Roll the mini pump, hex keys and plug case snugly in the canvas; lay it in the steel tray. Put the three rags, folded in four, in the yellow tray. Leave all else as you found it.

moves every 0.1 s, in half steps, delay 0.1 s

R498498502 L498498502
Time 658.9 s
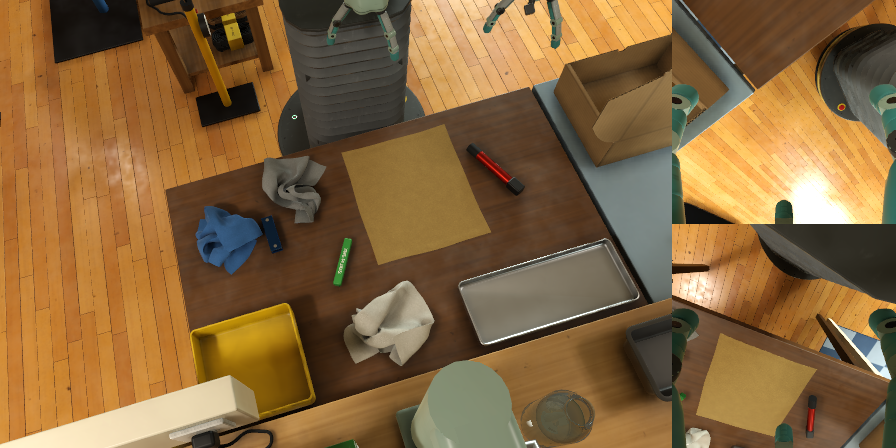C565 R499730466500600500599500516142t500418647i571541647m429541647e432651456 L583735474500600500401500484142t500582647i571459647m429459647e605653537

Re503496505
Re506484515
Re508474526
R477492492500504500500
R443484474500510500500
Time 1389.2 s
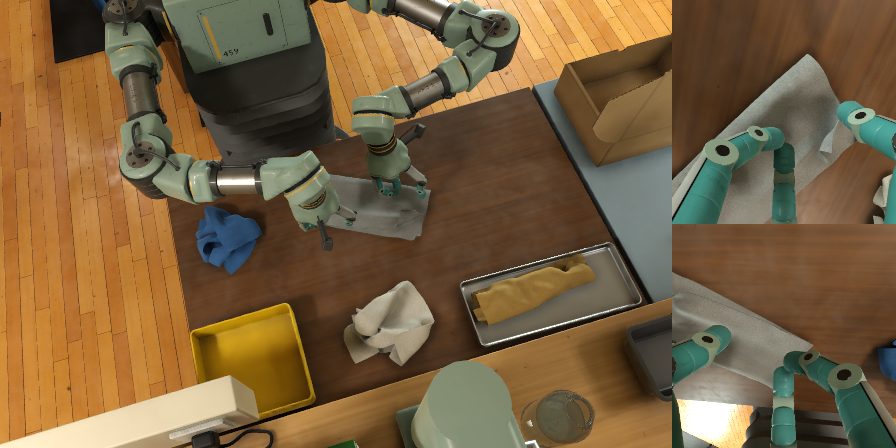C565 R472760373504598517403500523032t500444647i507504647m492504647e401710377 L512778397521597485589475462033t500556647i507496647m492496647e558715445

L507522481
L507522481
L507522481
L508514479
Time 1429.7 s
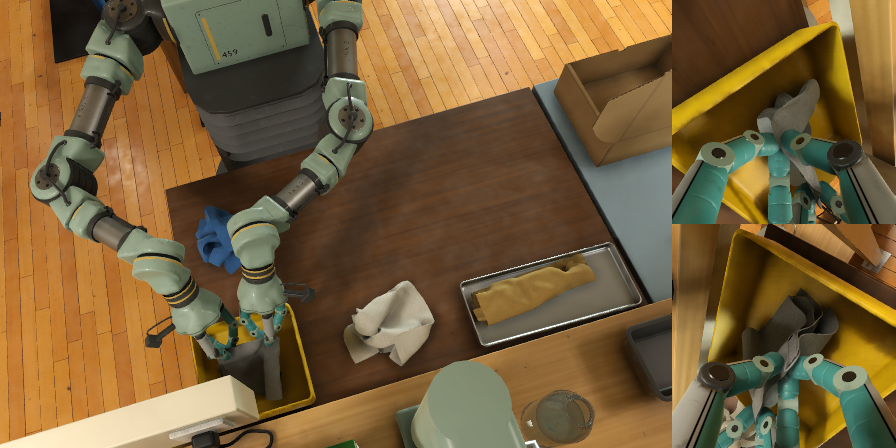C565 R426766306531582452488554583003t500492646i505508645m494508646e352724378 L446766312498582442534446423002t500506646i505491646m493491646e486725405

R507464483481504493500 L509466485481496495500
R509464483481504493500 L509466483481496495500
R507466483481504495500 L509466483481496495500
R507466483481504495500 L509466483481496495500
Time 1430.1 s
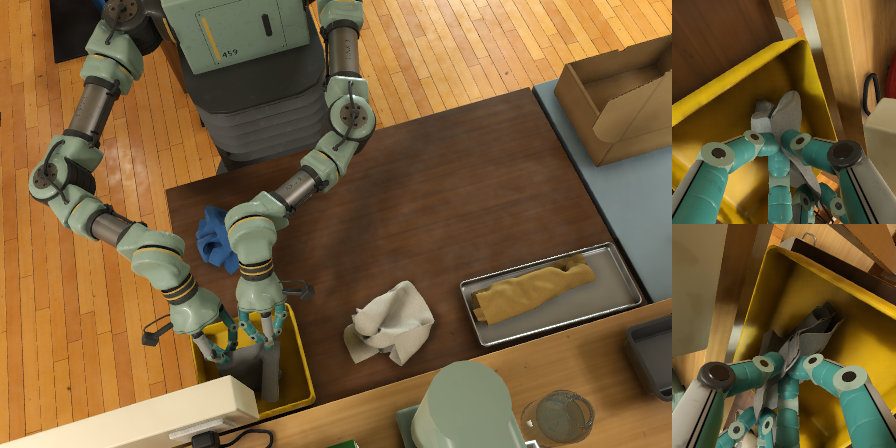C565 R427760303533576443491562578003t500491646i505508645m494508646e351724378 L447761309502575434534438429002t500506646i505491646m493491646e487724405

R507468483483504495500 L509468483483496495500
R510474479485504495500 L510474479485496495500
R510482475487504496500 L510482475487496496500
R511490471488502498500 L511490471488498496500
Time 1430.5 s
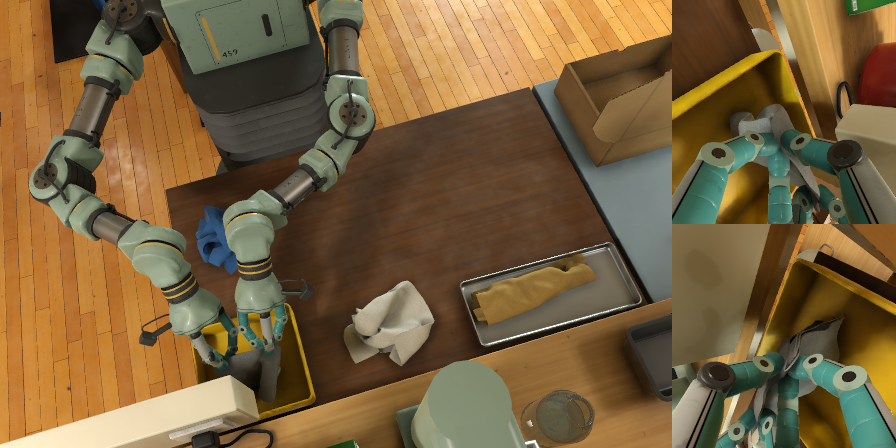C565 R428756299533569436494569572003t500491646i505508645m494508646e352724378 L448756305505569428533431436002t500506646i505491646m493491646e487722404

R511494469490502498500 L513494472490498496500
R511494469490502498500 L513494472490498498500
R511494469490502496500 L513494472490498498500
R513494470490502496500 L513494472490498498500
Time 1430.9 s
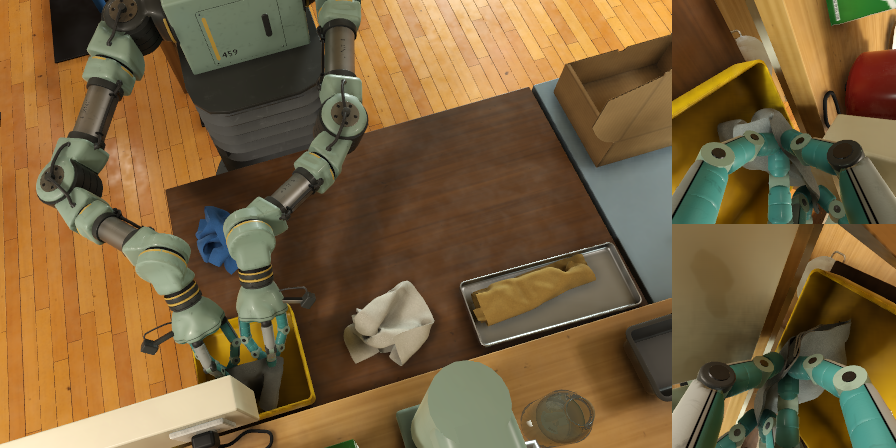C565 R429755294533566432496573568003t500491646i505508645m494508646e355725378 L449755300507565425533427440002t500506646i505491646m493491646e484722404

R511496471490502496500 L513496472490498496500
R510498477 L510498479
R507500483 L509500485
R506502489 L506502491
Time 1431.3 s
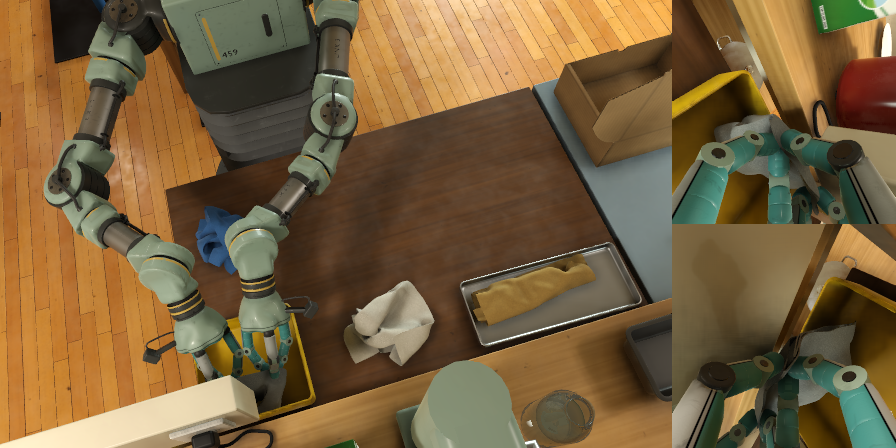C565 R431755289534562429498576565003t500491646i505508645m494508646e358726377 L451755295509562422532424443002t500506646i505491646m493491646e479721404

R506502491 L505504495
R505504493 L505504497
R503504492t500514491 L505504497
Rt500520487
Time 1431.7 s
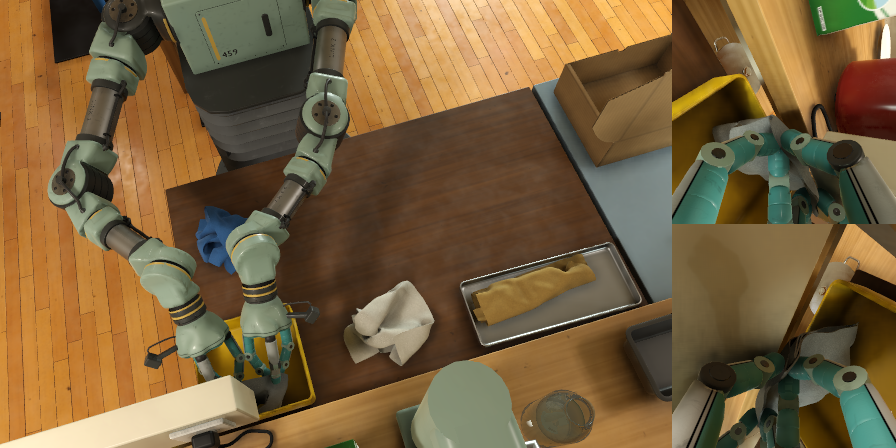C565 R431756287534562429498576565003t500492646i505509645m494509646e359727377 L451756293509561422532424444002t500506646i505491646m493491646e475720404

R503504494 L504502501
hold
hold
hold
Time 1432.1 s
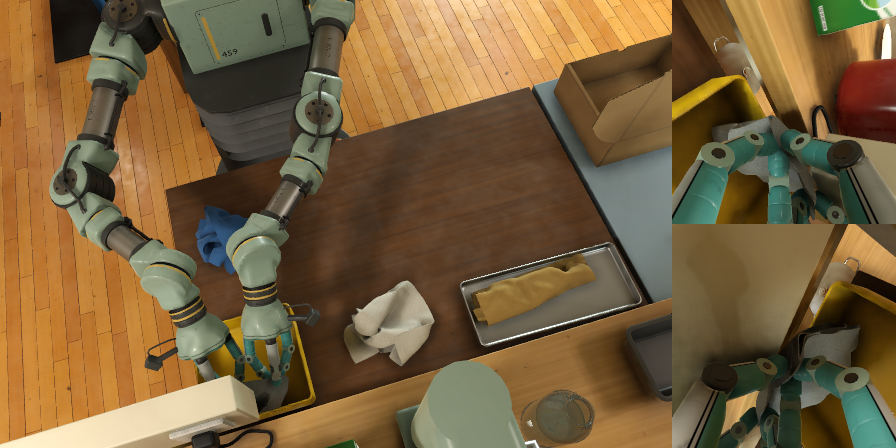C565 R431757287534562429498576565004t500495644i505512646m494511646e360727377 L452757292509562422532424444002t500506646i505491646m493491646e472720404

hold
hold
hold
R502502502 L502500511
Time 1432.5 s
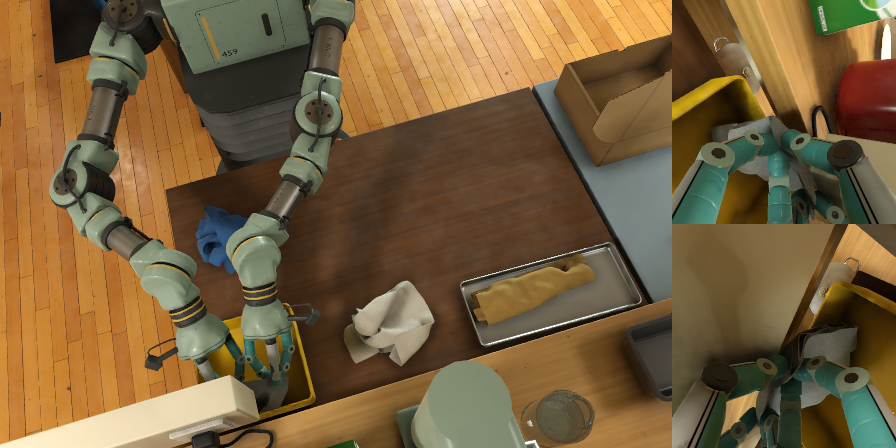C565 R431757287534561429498576565004t500495644i505512646m494511646e360727377 L452757292509561422532424444002t500506646i505491646m493491646e472720404

R501506506 L500502514
R500508510 L499506516
R500508514502500502500t500518487 L499506518502500502500
R499506518 L499506520
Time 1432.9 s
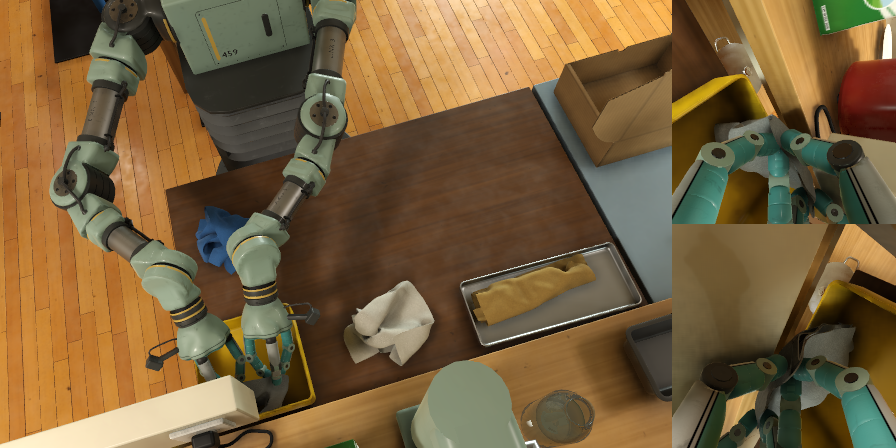C565 R431758287534562429498576565004t500495645i505511646m494511646e360728377 L452758293509562422532424444002t500506646i505491646m493491646e475721404

R497506518 L496506522
R497506520504500501500 L496506524504500501500
R497508520506500501500 L496506524506500501500
R497508520506500501500 L496506524
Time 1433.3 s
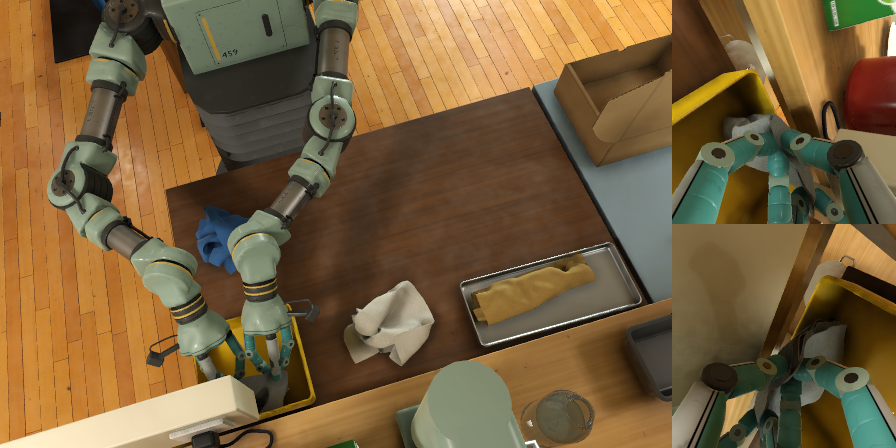C565 R431759289533563430497575566004t500495645i505511646m494511646e358728377 L451759295508563422533425443002t500506646i505490646m493491646e478723404

R496508522506500503500 L496508524506502501500
R496508522506498503500 L496508524506502503500
R496506522506498503500 L498508524506502503500
R496506522506498501500 L498506524506500503500
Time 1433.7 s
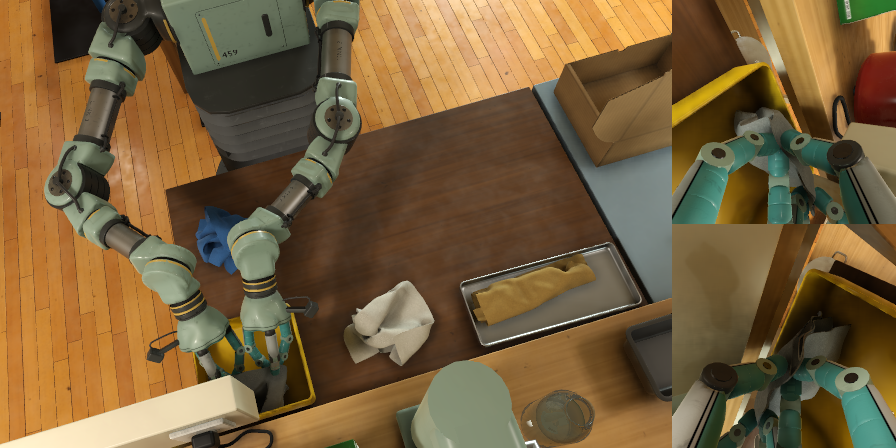C565 R430761292533565432496573568004t500495645i505511646m494511646e357728378 L450761298507565424533427440002t500506646i505490646m493491646e481724404

R494506521506500501500 L496508524506500501500
R494508521508500503500 L496508524508502501500
R494510521508498503500 L496510522508502501500
R497510520510498504500 L498510522510502504500
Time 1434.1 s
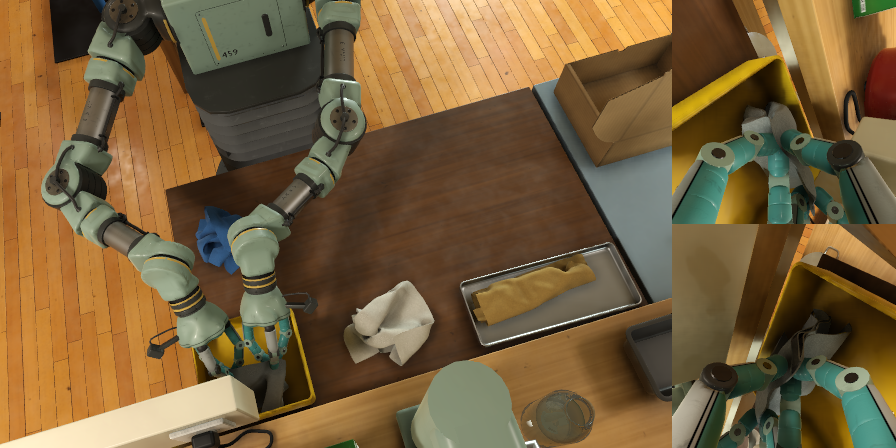C565 R429763295533568435495570571004t500495644i505512646m493511646e355729378 L449763301506568427533429437002t500506646i505490646m493491646e483725405

R497510520510498504500 L498512522510502504500
R497512520510498502500 L498512522510502504500
R497512520508498501500 L496512522510502502500
R494512521508498501500 L496512522510502502500
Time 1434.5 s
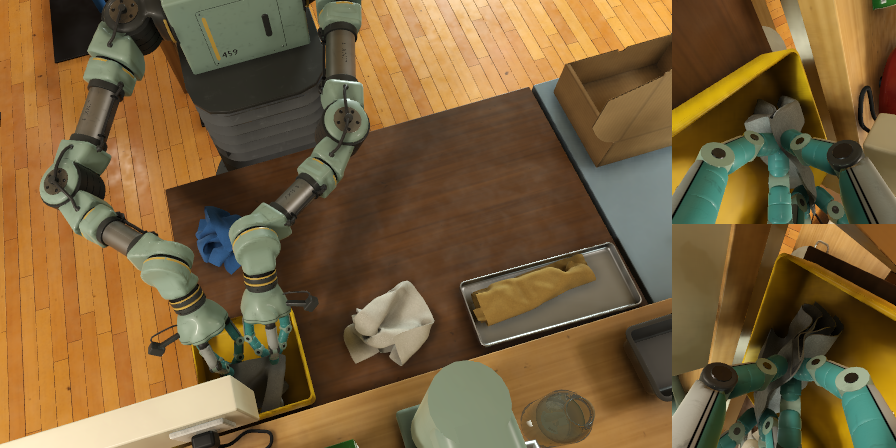C565 R428765298533572438493567574004t500495644i505512646m493511646e354728378 L449765304504571430534433434002t500506646i505490646m493491646e484726405

R495510519508498503500 L496512522508502501500
R495506515508498503500 L497508518506502503500
hold
hold
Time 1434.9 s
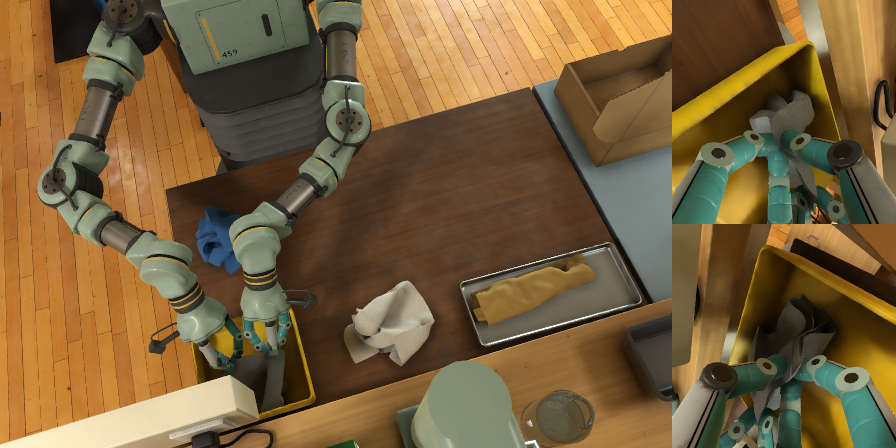C565 R428767300533575442492564577004t500495644i505512646m493511646e353729379 L448767306503574433534436431002t500506646i505490646m493491646e485727405

R501498504
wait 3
L501496504
L502496502
hold
hold
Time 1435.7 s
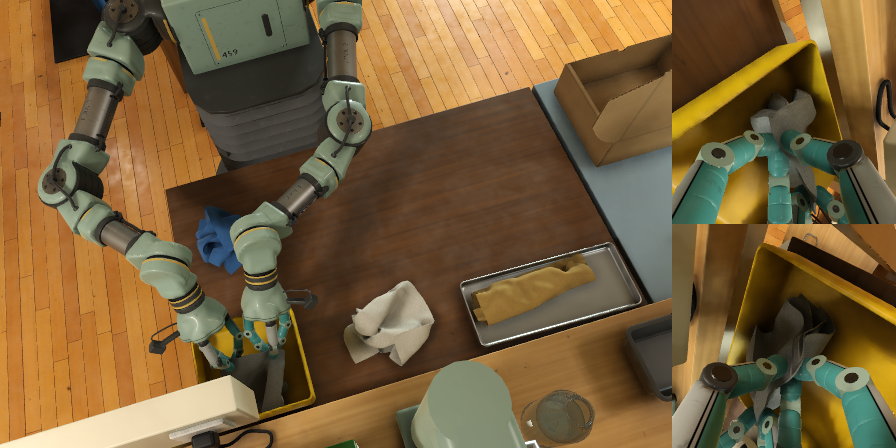C565 R428768300532575443491563577004t500495644i505512646m493511646e353728378 L448768306502575433534437430002t500506646i505490646m493491646e485728405

hold
R501500508502500500500 L499500508504500501500
R498504512506498501500 L498504514506500501500
R497508516508498503500 L497506518510502504500
R495508517510498504500 L497508520510502504500
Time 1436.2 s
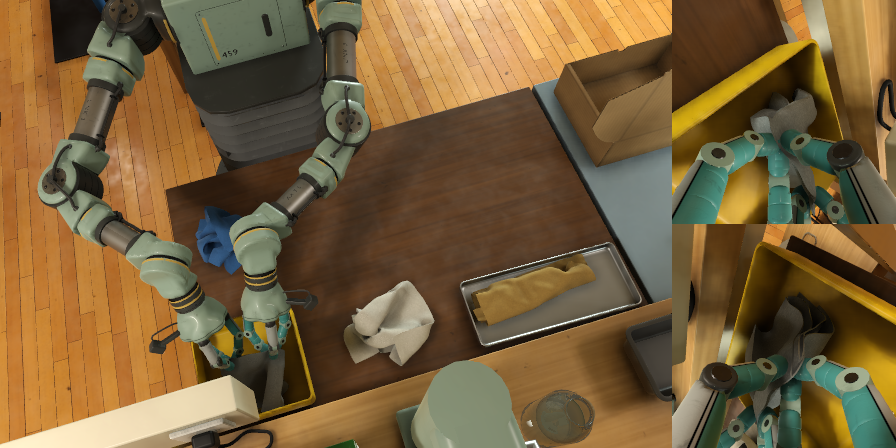C565 R428768301532576443491562578004t500495644i505512646m493511646e353728379 L448768307502575434534438429002t500506646i505490646m493491646e485727405

R497508518510498504500 L497508518512502504500
R497508518512498504500 L497510520512502504500
R495510517512498504500 L495510519512502504500
R495510517512498504500 L497510520512504504500
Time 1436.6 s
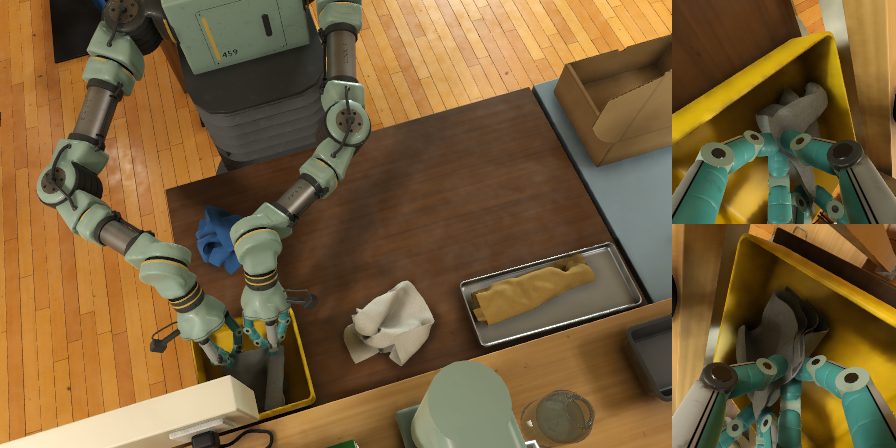C565 R427770303532579448489558581004t500495644i505512646m493511646e353728379 L447770309500579439534442426002t500506646i505490646m493491646e485728405

R495508517512498502500 L497508520510504502500
R495508517512498502500 L497508518512502502500
R495508517512496504500 L497508518512502504500
R497510516513496504500 L497510518513502504500
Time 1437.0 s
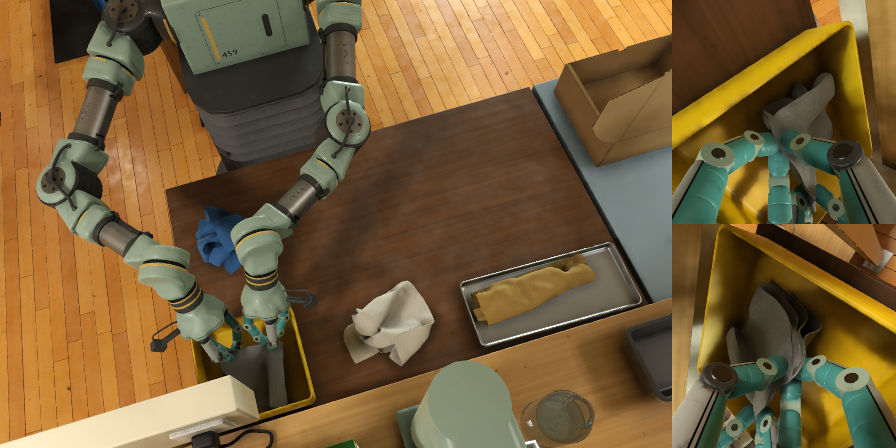C565 R426772306531583453488552584004t500495644i505512646m493511647e353728378 L446772311498582443534447422002t500506646i505490646m493491646e484728405

R497510516513496504500 L497510518513504504500
R498510514515496505500 L497510518515504505500
R498508514515496505500 L497510516515504505500
R497508516515496505500 L497510516515502505500
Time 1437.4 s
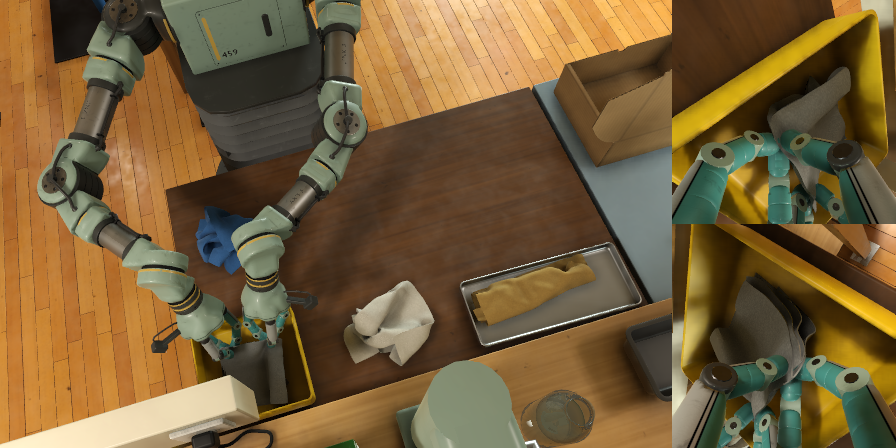C565 R425774308530587460485546588004t500495644i505512646m493511647e354727378 L445774313495586450533454418002t500506646i505490646m493491646e483728405

R497508516515498505500 L497510516515502505500
R497510516513498504500t500518488 L499510516513504504500
R498512512512498504500 L500510514512502504500
R499514508 L500512512
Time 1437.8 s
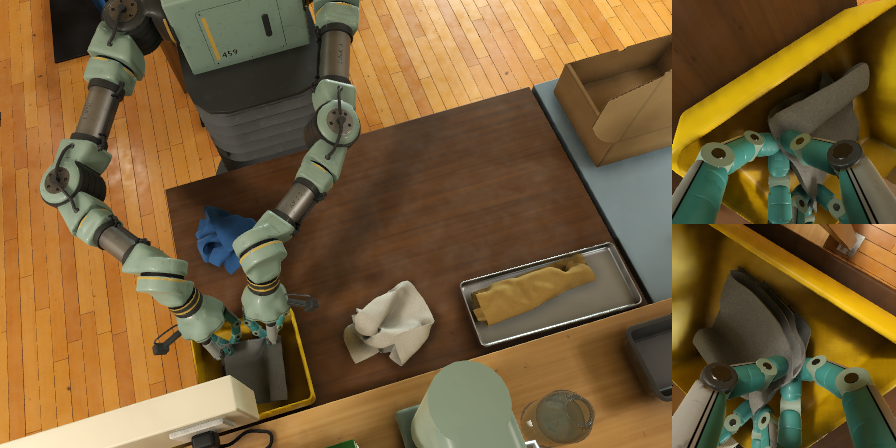C565 R424776310529590468482538591004t500495644i505512646m493511647e356726378 L444776315493590457533462414002t500506646i505490646m493491646e479726405

R499514504 L501512508
R500512502504500501500 L503512507504502501500
R502508502 L503508507
hold
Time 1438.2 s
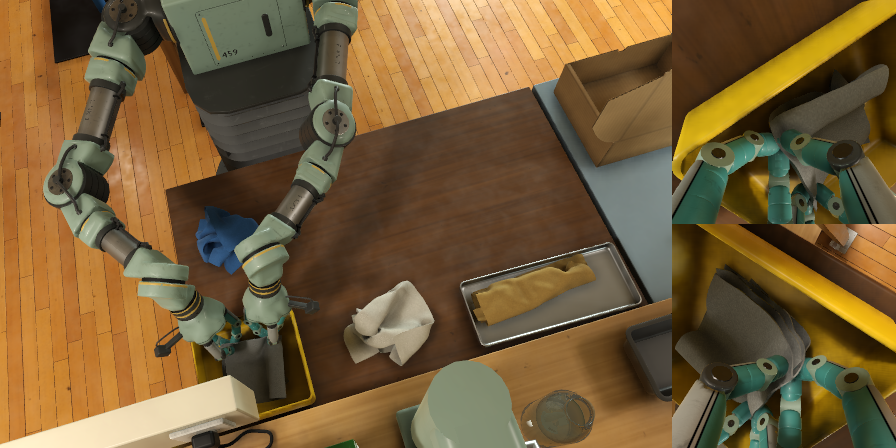C565 R424779310528592471481535592004t500495644i505512646m493511647e357727377 L444779316491591460533465412002t500506646i505490646m493491646e477726405

L501498508500500500500
hold
hold
hold
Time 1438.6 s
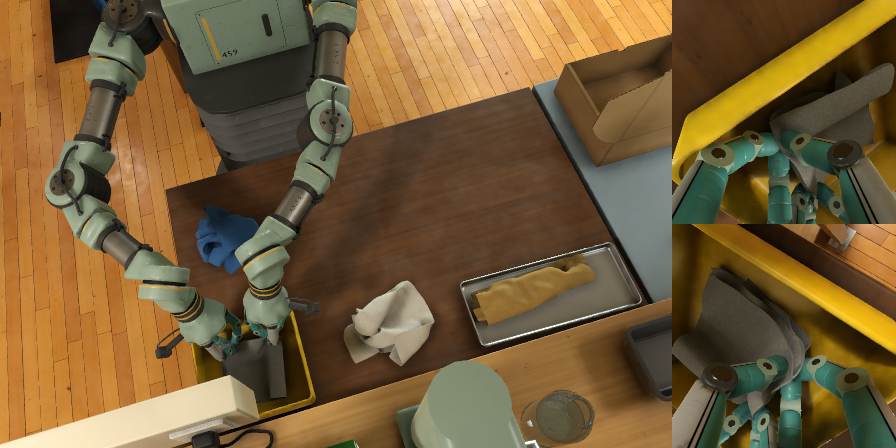C565 R424780310528592472481534592004t500495644i505512646m493511647e358728377 L444780316491592461532466412002t500506646i505490646m493491646e476726405

Rt500503496i503493501m498494500
Rt500492499
Rt500491500
Rt500489502
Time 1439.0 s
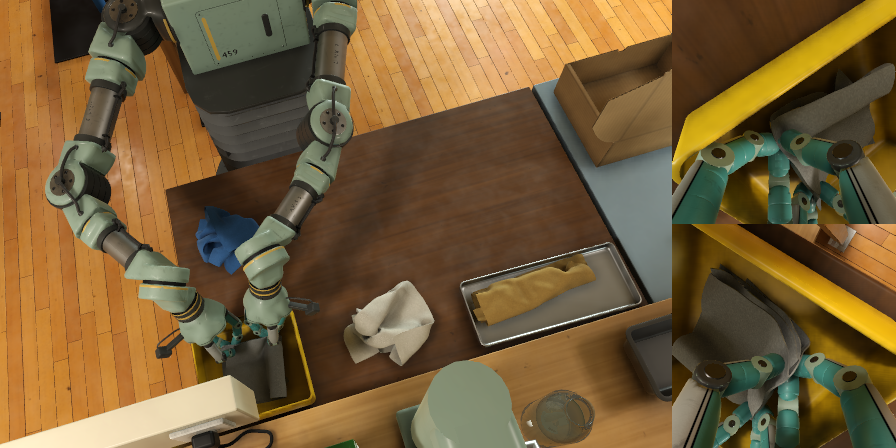C565 R424780310528592472481534592006t500490644i507508647m492508647e358728377 L444780316491592461532466412002t500506646i505490646m493491646e476726405

Rt500486503m500498500
Rt500486502
hold
hold
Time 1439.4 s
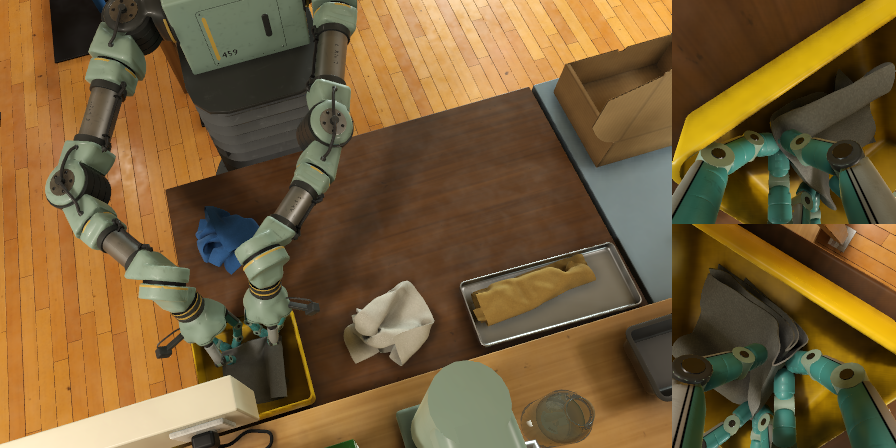C565 R424780310528592472481534592015t500474647i508505647m491505647e358728377 L444780316491592461532466412002t500506646i505490646m493491646e476726405

Rt500499500
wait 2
Lt500506498i504505501m498504501
Lt500507499
Lt500507499
Lt500510500
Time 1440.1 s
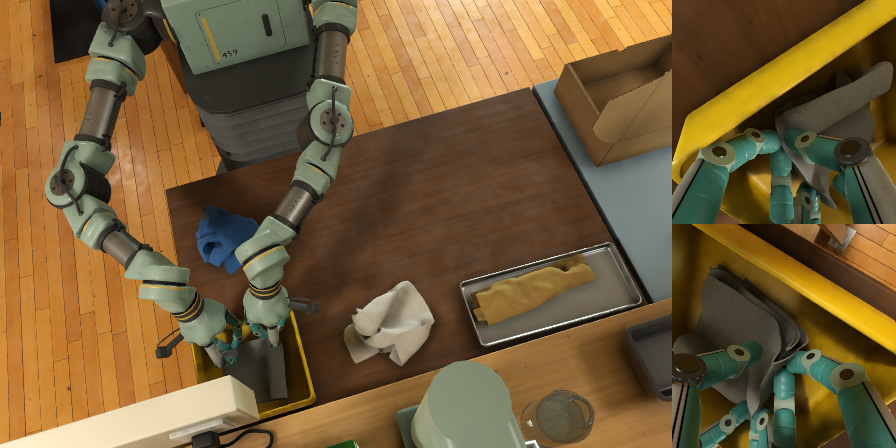C565 R424780310528592472481534592016t500472647i508505647m491505647e358728377 L444780316491592461533466412004t500511645i507494646m492493647e476726405

Lt500511501
Lt500513501
Lt500509501
hold
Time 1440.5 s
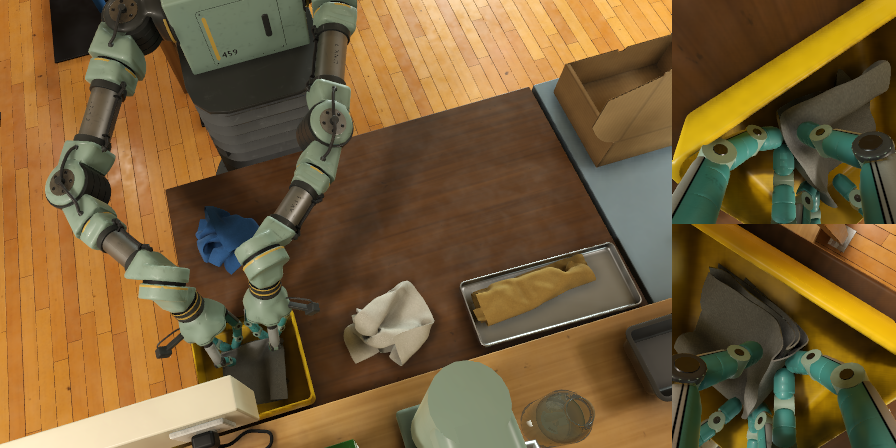C565 R424780310528592472481534592016t500472647i508505647m491505647e358728377 L444780316491592461533466412012t500523646i509495647m491495647e476726405

hold
Lt500501500
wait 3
Li500499500
L503496509
hold
hold
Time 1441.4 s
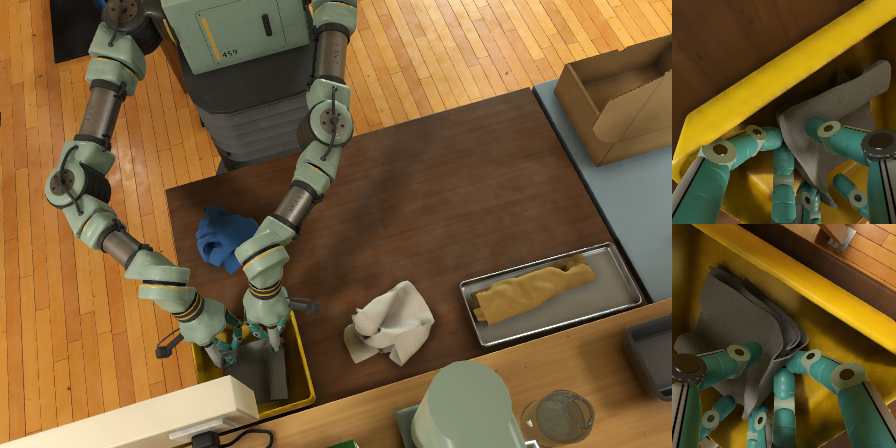C565 R424780310528592472481534592016t500472647i508505647m491505647e358728377 L444780316491592461533466412016t500528647i508495647m491495647e476726405

Li500501500
Li501501500
Li501502501
hold
R499494504
R499490506 L501490508i500500499
R499482508498500500500 L500482510i499499499
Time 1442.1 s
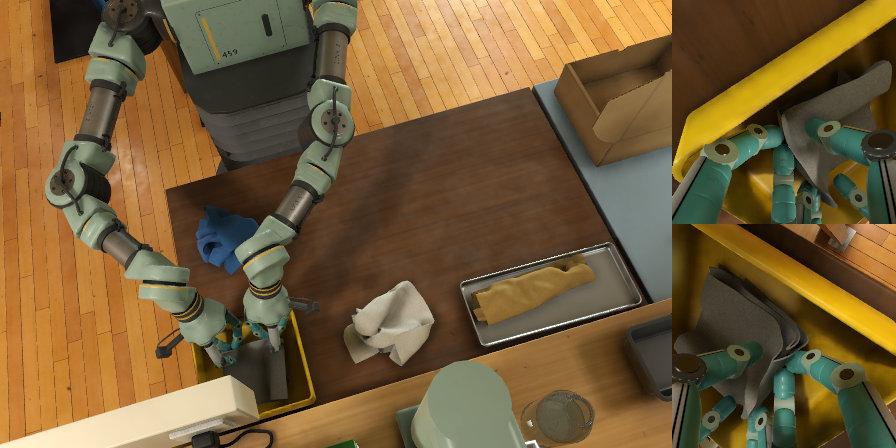C565 R424780310528592472481534592016t500472647i508505647m491505647e358728377 L444780316491592461533466412016t500528647i509496647m491495647e477727405

R501478508 L500476512498500500500
R500474510 L502474514
R500474510 L502474514
R498474510498500500500 L502474512498500500500
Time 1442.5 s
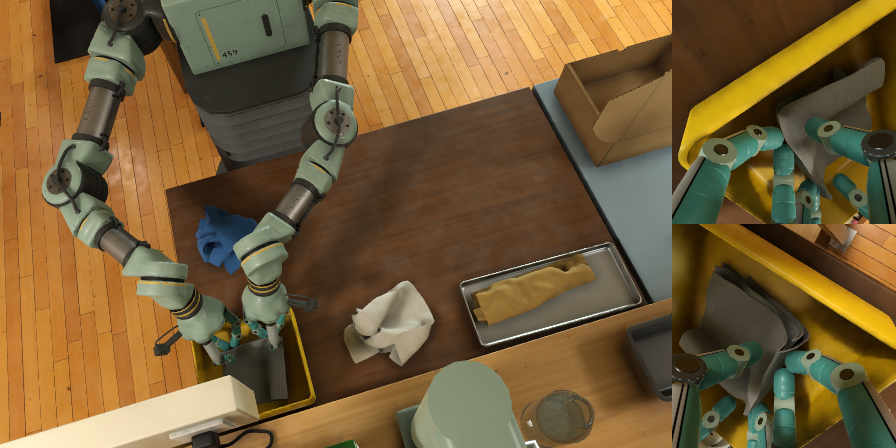C565 R424777311528592471481535592016t500472647i508505647m491505647e357726377 L444777317491592461532465412016t500528647i508495647m491495647e479726405

R498474510 L498474512
R498474510 L498472512
R498468510498500500500 L498468512498498500500
R498464510496500499500 L500464514496498499500e513482496
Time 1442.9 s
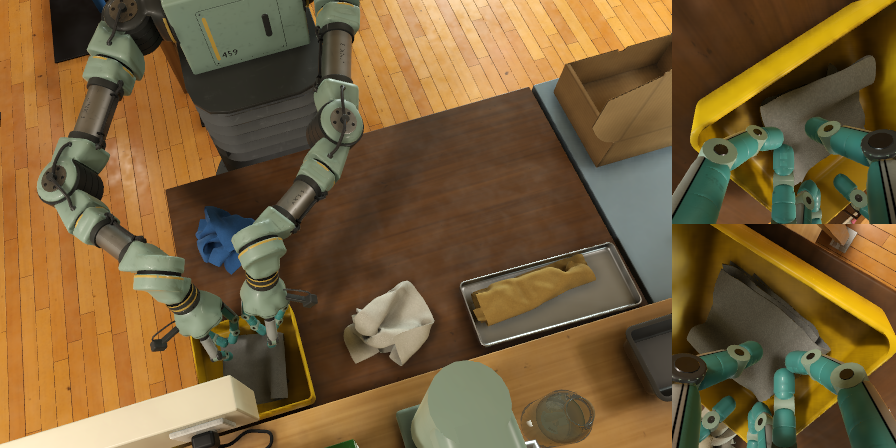C565 R424774312528591471482535592016t500472647i508505647m491505647e355725378 L444774318492591460532465412016t500528647i508495647m491495647e481726405

R498460512 L500460514e512482498
R498458512 L499458516496500499500
R500458514498500500500 L500458514
R498458514496502499500 L500460514498500500500
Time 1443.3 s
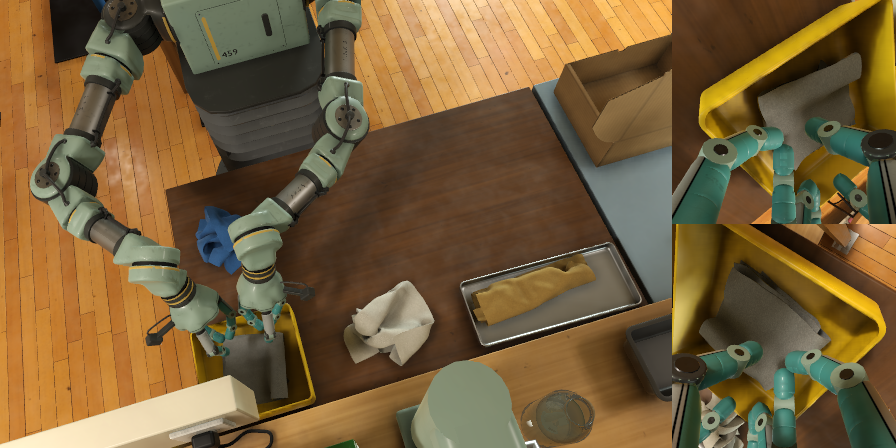C565 R423769313529591469482537591016t500472647i508505647m491505647e353722378 L443768319492591458533463413016t500528647i508495647m491495647e484724404

R498458514 L498458514498500500500
R498458512 L499458516496500499500
R492456511 L507454517498500500500
R485454508 L517454519500500500500
